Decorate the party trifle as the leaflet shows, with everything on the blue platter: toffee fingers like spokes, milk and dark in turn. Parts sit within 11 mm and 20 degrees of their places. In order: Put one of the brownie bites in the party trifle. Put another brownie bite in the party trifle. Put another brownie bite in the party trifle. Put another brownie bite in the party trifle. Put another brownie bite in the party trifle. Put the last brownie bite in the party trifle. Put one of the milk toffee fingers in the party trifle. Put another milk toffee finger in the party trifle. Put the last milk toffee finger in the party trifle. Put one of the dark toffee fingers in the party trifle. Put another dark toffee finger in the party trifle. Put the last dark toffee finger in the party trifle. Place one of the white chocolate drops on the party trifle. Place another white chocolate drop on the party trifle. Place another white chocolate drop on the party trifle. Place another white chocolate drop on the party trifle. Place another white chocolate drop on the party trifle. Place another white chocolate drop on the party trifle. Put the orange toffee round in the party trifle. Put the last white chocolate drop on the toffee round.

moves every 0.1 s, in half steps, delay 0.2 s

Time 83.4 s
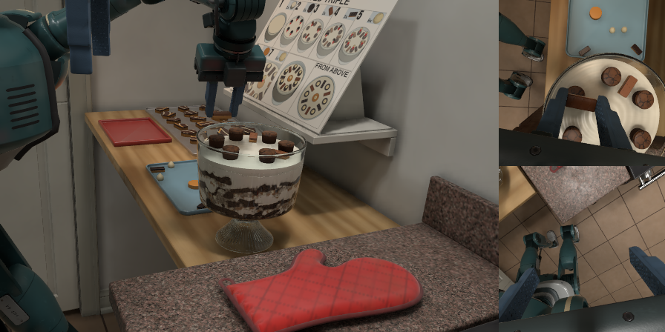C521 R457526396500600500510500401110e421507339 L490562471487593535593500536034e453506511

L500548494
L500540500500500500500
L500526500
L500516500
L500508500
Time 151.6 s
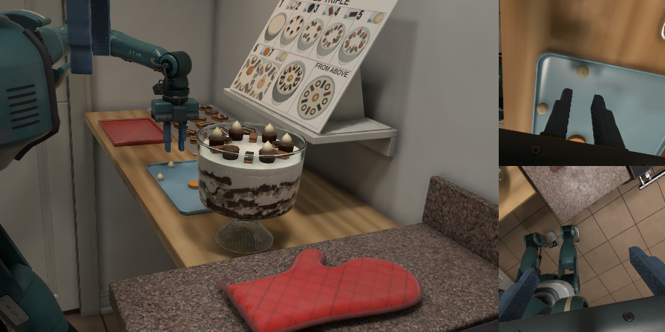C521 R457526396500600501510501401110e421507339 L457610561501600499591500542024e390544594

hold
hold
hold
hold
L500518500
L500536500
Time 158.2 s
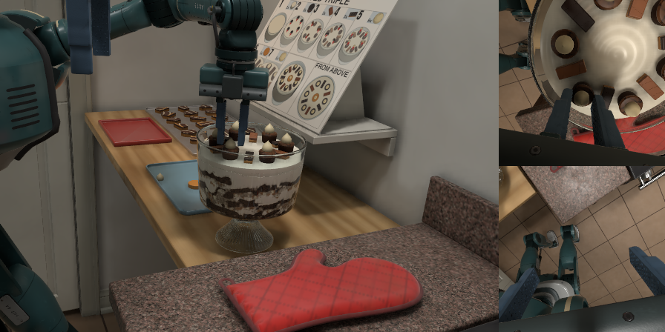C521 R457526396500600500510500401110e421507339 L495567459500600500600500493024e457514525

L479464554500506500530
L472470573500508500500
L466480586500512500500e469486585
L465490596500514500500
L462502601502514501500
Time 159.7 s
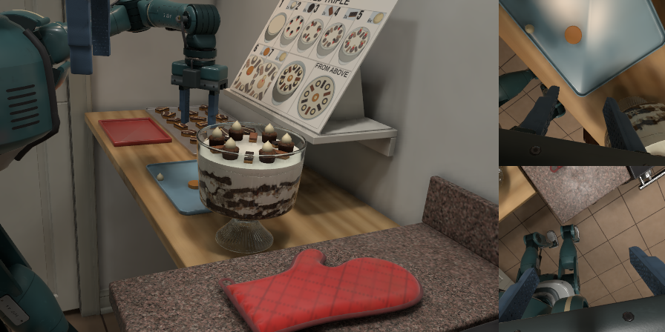C521 R457526396500600501510501401110e421507339 L476582518500600500590500457054e428529579

L498594542500514500500
L498590538500512500500
L499582534500510500500
L499556523500506500500
L500524511
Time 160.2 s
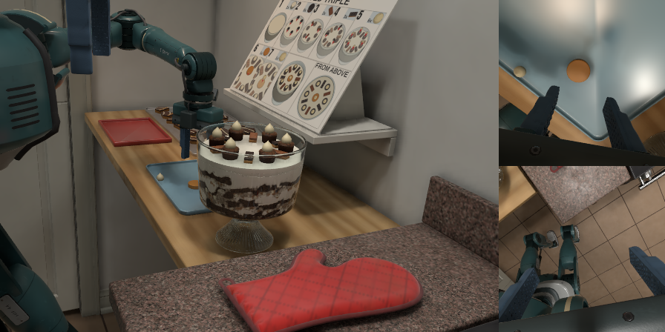C521 R457526396500600501510500401110e421507339 L475608530500600499584500445054e423540584

hold
hold
hold
hold
L500520500
L498536499
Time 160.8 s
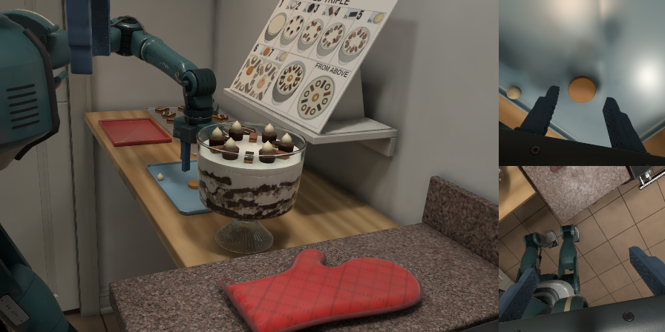C521 R457526396500600500510500401110e421507339 L475613532500600499583500444054e422541585

L498538499
L500526500500500500479
L500516500
L502508501
hold
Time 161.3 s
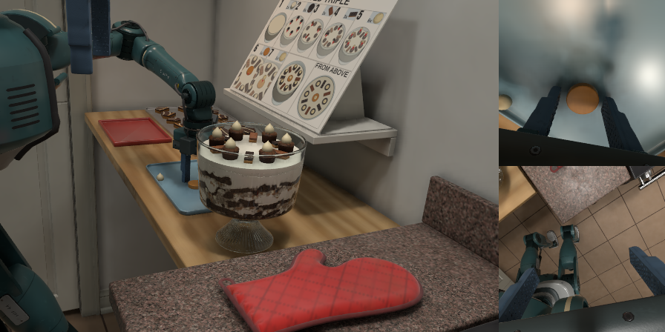C521 R457526396500600500510500401110e421507339 L475620532500600499583500444041e424544584

hold
hold
L500494500
L500484500
L500468500e495482502
L500454500e492476503
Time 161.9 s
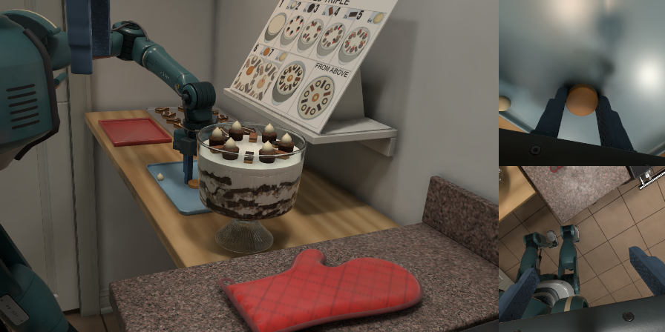C521 R457526396500600500510500401110e421507339 L475619532500600499583500444036e423544584

L500440494
L503430486
L508420480
L510412474
L513408466
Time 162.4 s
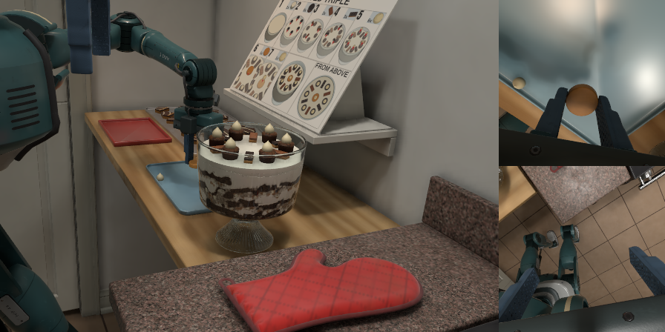C521 R457526396500600500510500401110e421507339 L476602530500600499583500444036e423537584

L515406461e527454474
L520406454
L523406447
L528416440
L533420433
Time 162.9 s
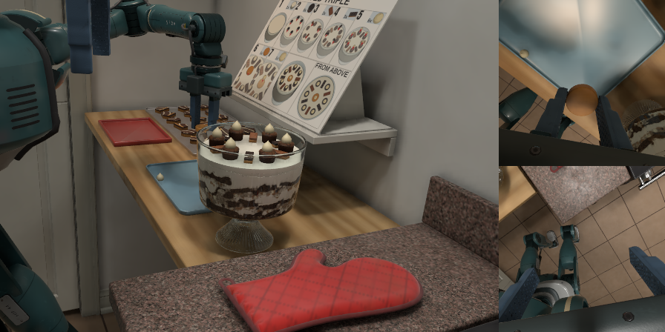C521 R457526396500600500510500401110e421507339 L480577519500600499583500444036e431526576

L536430426
L540444421
L544458414e549466418
L545472412
L546484411501500498500
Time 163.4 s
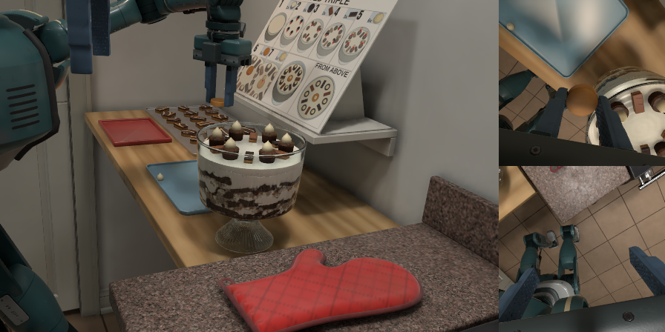C521 R457526396500600500510500401110e421507339 L490560499499600500583500444036e444516558

L544498414
L543510422
L537518433
L529524449
L521530463
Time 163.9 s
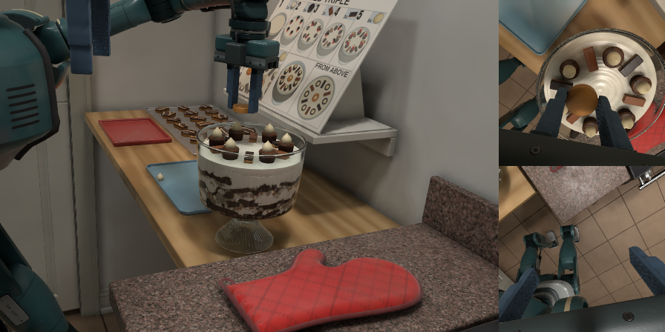C521 R457526396500600500510500401110e421507339 L502560477500600500583500444036e455515536

L512532481
L504536495
L499540502
L499540502
L500536500
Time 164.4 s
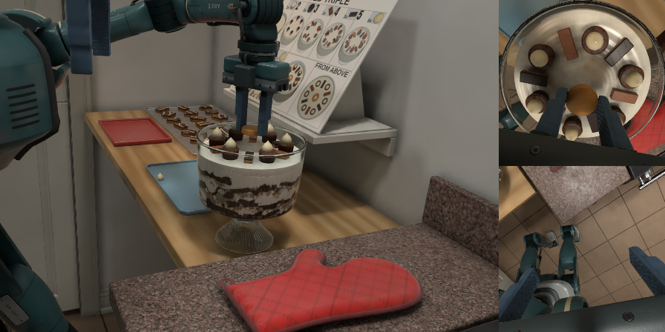C521 R457526396500600500510500401110e421507339 L504569472500600500583500444036e458520532

L502526501
L500516500
L500508500
hold
hold
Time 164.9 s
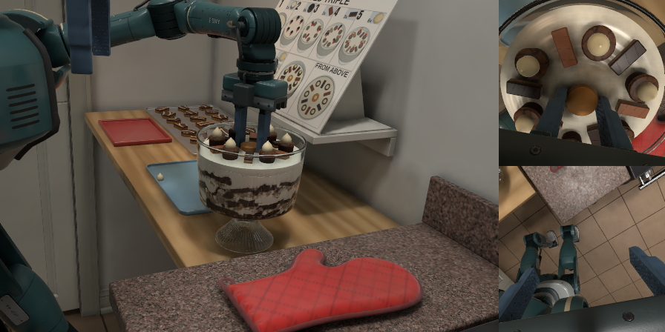C521 R457526396500600500510500401110e421507339 L504575472500600500583500444036e458523533

L500502500500500500508
hold
hold
hold
L500496500
L498486499
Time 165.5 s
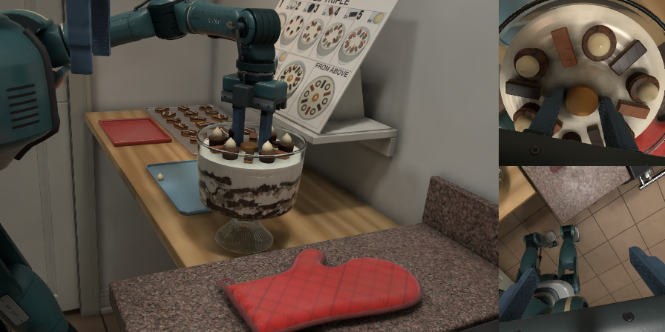C521 R457526396500600500510500401110e421507339 L504575472500600500583500444044e459523533

L498470499
L498456499e493474491
L500448500
L500442500
L494444509502502501500
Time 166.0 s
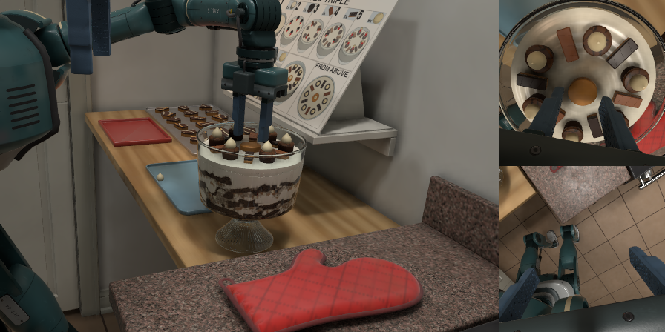C521 R457526396500600500510500400110e421507339 L504567472500600500583500444044e457518531

L481456521502504501500
L469470535501506498480
L459482550501508498500
L451492560503510499500
L444504566503512499500
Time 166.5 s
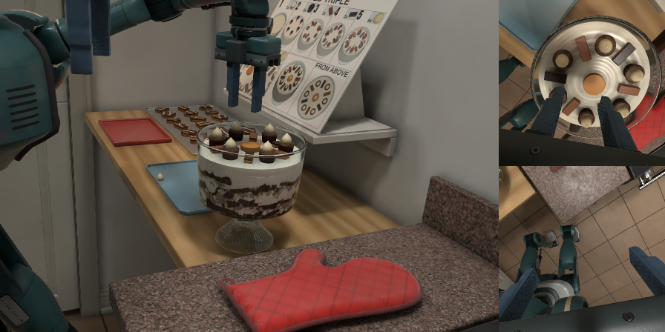C521 R457526396500600501510501401110e421507339 L498556479501600501580499440032e453513539

L440518571503512499500
L437528578503514499500e452510589
L437538578503516499500
L437546578503516499500
L440556575504516500500
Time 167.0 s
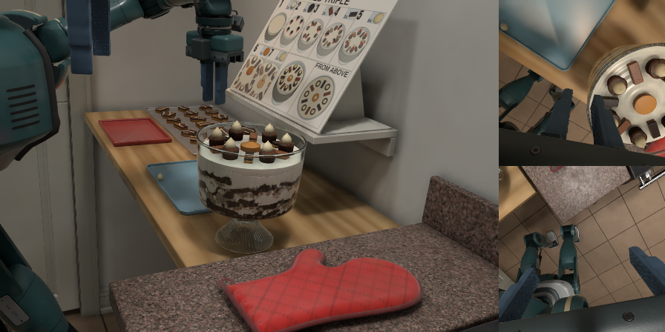C521 R457526396500600501510501401110e421507339 L482561499504600503572499431024e441515562

L444564572505516498500
L448570568503518497500
L450576566503518499500
L453580565503516499500e435546552
L457582560503516497500e430542548
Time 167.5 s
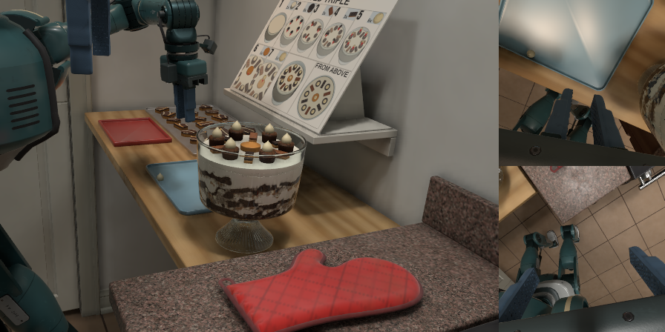C521 R457526396500600501510501401110e421507339 L467579518507600505560499420024e425528581

L460580557503514497500
L464580554503514497500
L468576550501512496500
L470572544501512498500
L475564537503510499500
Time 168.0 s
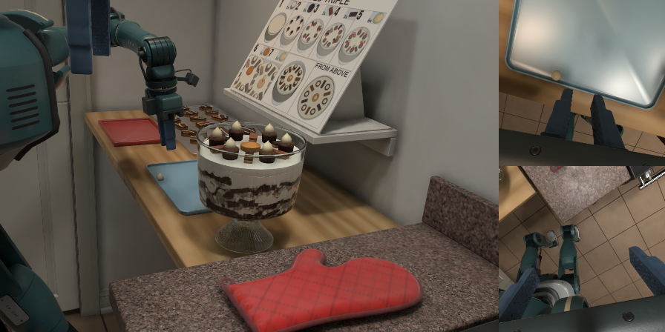C521 R457526396500600501510501401110e421507339 L457600533511599505549499413024e407540591

L479554531503508499500
L488536521501506498500
L494518510
hold
hold
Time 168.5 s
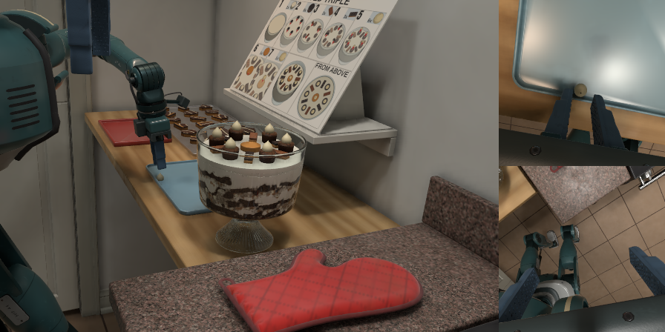C521 R457526396500600501510500401110e421507339 L452612540513599505543499410024e397545593

hold
hold
L502518501
L502536501
L502538501
L502528501
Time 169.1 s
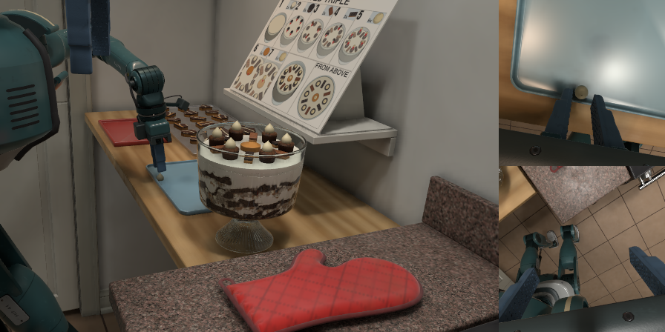C521 R457526396500600500510500401110e421507339 L452616540512599505543500410024e398546593

L502516501
hold
L500502500
L500500500500500500491
L500500500
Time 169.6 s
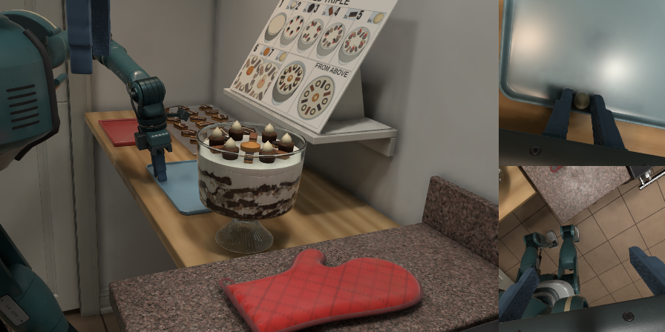C521 R457526396500600500510500401110e421507339 L453620540513599505543500410024e399546593

hold
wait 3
L500494500
L497484501
L496468500
L499454497
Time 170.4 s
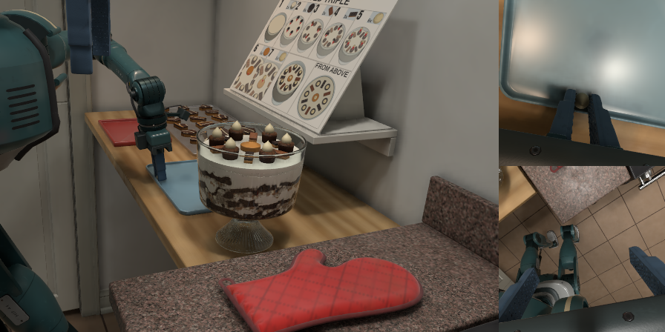C521 R457526396500600500510500401110e421507339 L453619540513599505543500410017e398546593

L508440484
L521426469e537472493
L530416456e559460487
L535412449e571456478
L539414444e576452470
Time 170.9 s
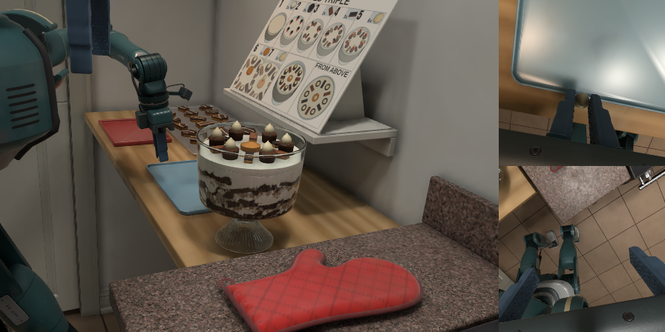C521 R457526396500600500510500401110e421507339 L456601534513599506543500410017e404540592

L542418441
L546420438
L549422435
L550426434
L552430432
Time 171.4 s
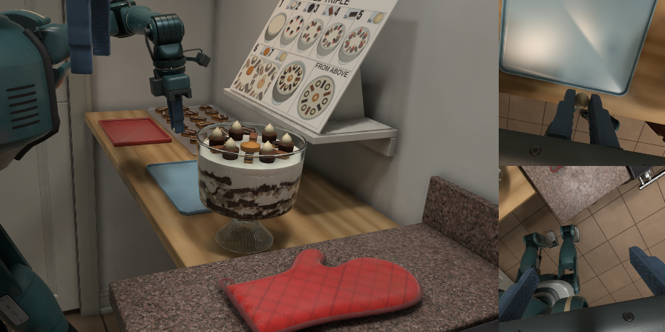C521 R457526396500600500510500401110e421507339 L467579518512599506543500410017e424527581

L556436429e560454433
L558442428e556456428
L560450423e555464421
L566458419e555472414
L569470417e553480409
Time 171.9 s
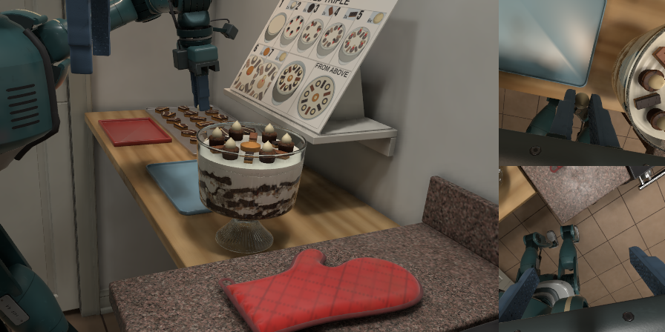C521 R457526396500600500510500401110e421507339 L483563499512599506543500410017e441516563

L569484417
L566498420
L559510431
L549524446
L536536463
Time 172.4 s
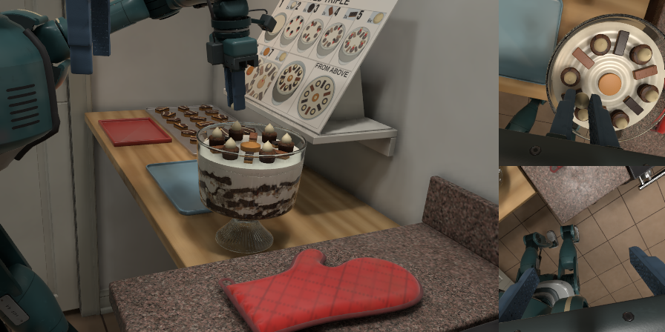C521 R457526396500600500510500401110e421507339 L500559478512599506543500410017e453514538

L521548480
L507552494
L500544500
L499530502
L499516502
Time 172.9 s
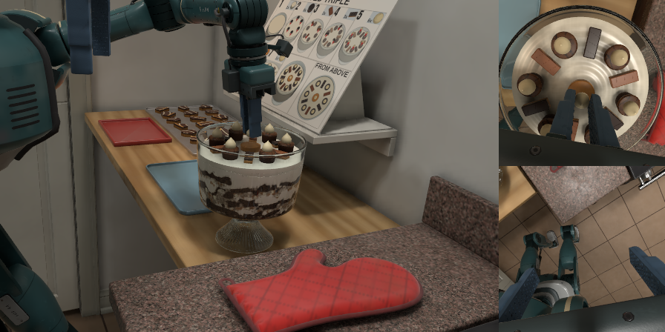C521 R457526396500600500510500401110e421507339 L505570472512599506543500410017e457519533

L502508501
hold
hold
L500502500500500500507
hold
hold
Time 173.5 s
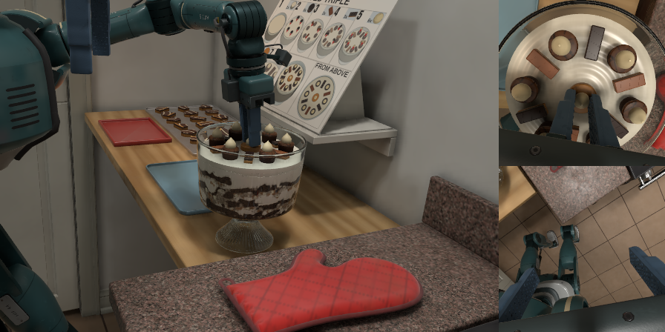C521 R457526396500600500510500401110e421507339 L505572473513599506543500410017e458520533

hold
L500498500
L500492500
L500482500
L500464500
L499448504
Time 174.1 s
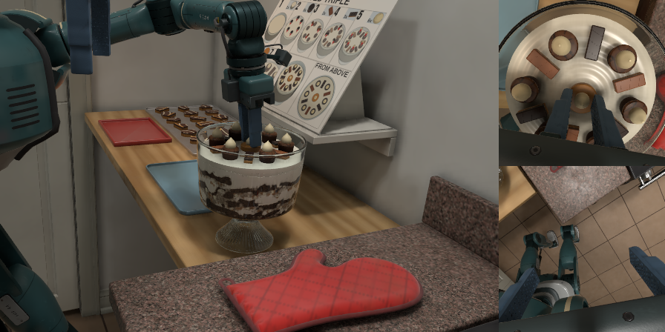C521 R457526396500600500510500401110e421507339 L505571473513599506543500410024e457520533

L488448521499500502500
L474456544499500504540
L464466565499500504540e471480564
L455474577498500506540
L449482587497500507540
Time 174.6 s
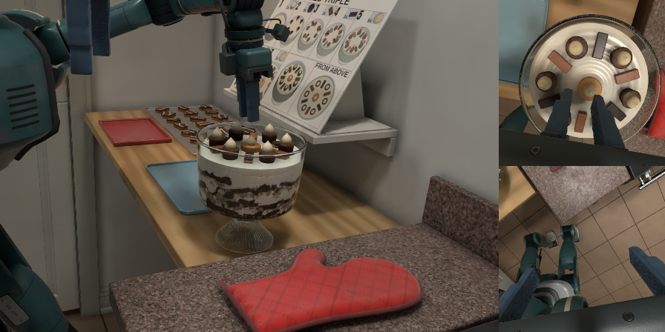C521 R457526396500600501510501401110e421507339 L501559479511599505543500410030e453514541

L444488594497500507540
L442492598497500507540
L443496596497500507540
L446500595497500507539e437516578
L447502591497500507500e434514571
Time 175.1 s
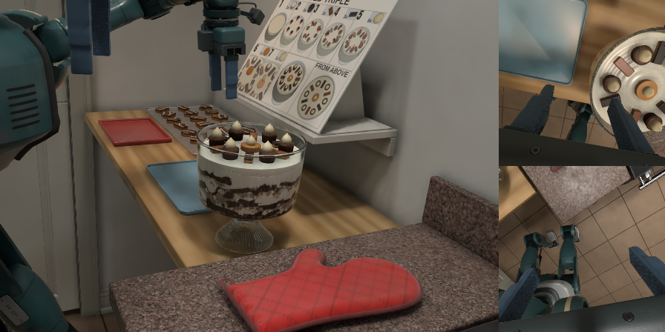C521 R457526396500600501510501401110e421507339 L487555503506600502543499410075e440517565

L453502582499500508500e441520558
L458502568499500508500
L476502540
hold
hold
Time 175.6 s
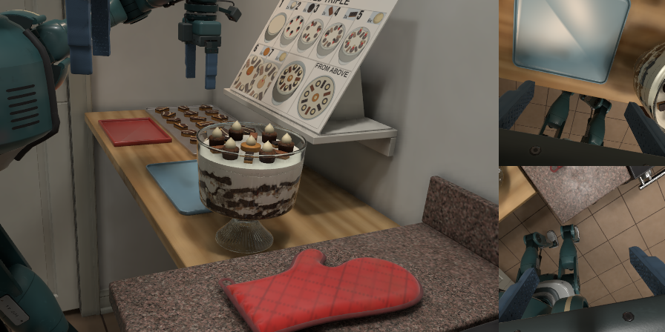C521 R457526396500600501510501401110e421507339 L475556524500600499543499410109e425521578

hold
hold
hold
hold
hold
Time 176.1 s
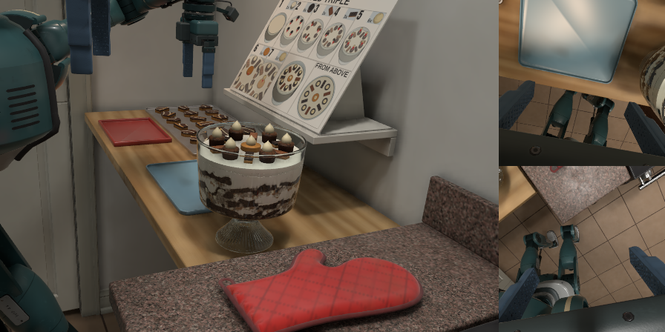C521 R457526396500600500510500401110e421507339 L474556524500600500543500410109e425521578

hold
hold
hold
hold
hold
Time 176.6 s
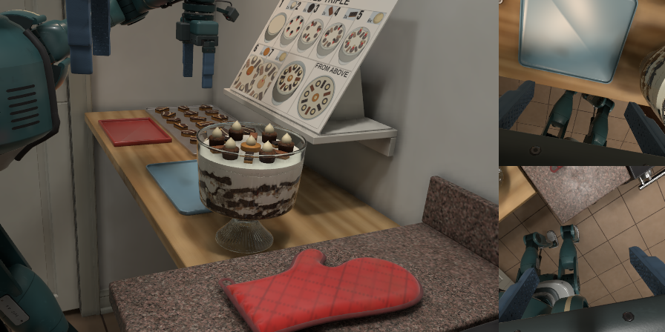C521 R457526396500600500510500401110e421507339 L474556524500600500543500410109e426521578

done
